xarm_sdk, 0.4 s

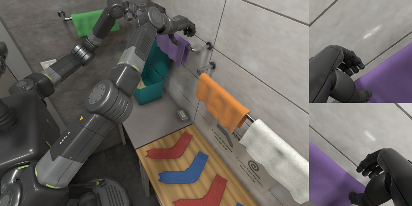R 672 118 1397, 47 12 -87, 85 22 48, 43, tips 15 18 125, 21 75 126, 4 75 126, -13 77 121, -28 78 109. L 666 308 1390, 61 -6 -79, -79 8 -61, 43, tips 14 -18 124, 21 -76 126, 4 -76 125, -12 -76 122, -28 -79 109. Base. Camera 250 -476 1755, 30 61 -73, 90 -44 0
right.set_servo_cartesian([671.8, 118.1, 1396.8, 151.0, 0.2, 104.3])
right.set_gripper_position(377)
right.move_thumb(15.1, 17.9, 124.7)
right.move_index(20.9, 75.3, 125.6)
right.move_middle(3.7, 75.4, 125.7)
right.move_ring(-12.5, 76.7, 121.3)
right.move_little(-27.8, 78.4, 109.3)
left.set_servo_cartesian([665.9, 308.1, 1390.2, -142.3, -0.2, -95.8])
left.set_gripper_position(380)
left.move_thumb(14.4, -17.6, 124.5)
left.move_index(21.2, -75.6, 125.6)
left.move_middle(3.9, -75.6, 125.5)
left.move_ring(-12.3, -76.1, 121.7)
left.move_little(-27.8, -78.5, 109.0)
base.move(0.0, 0.0, 0.0)

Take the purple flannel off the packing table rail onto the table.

right.set_servo_cartesian([683.9, 121.2, 1393.0, 151.0, 0.2, 104.3])
right.set_gripper_position(369)
right.move_thumb(15.4, 18.2, 124.7)
right.move_index(20.9, 75.4, 125.6)
right.move_middle(3.8, 74.8, 125.7)
right.move_ring(-12.5, 75.7, 121.3)
right.move_little(-27.8, 77.4, 109.3)
left.set_servo_cartesian([670.8, 306.6, 1385.8, -142.2, 0.2, -95.7])
left.set_gripper_position(377)
left.move_thumb(14.5, -17.4, 124.5)
left.move_index(21.2, -75.7, 125.6)
left.move_middle(3.9, -75.7, 125.5)
left.move_ring(-12.3, -76.2, 121.7)
left.move_little(-27.8, -77.8, 108.7)
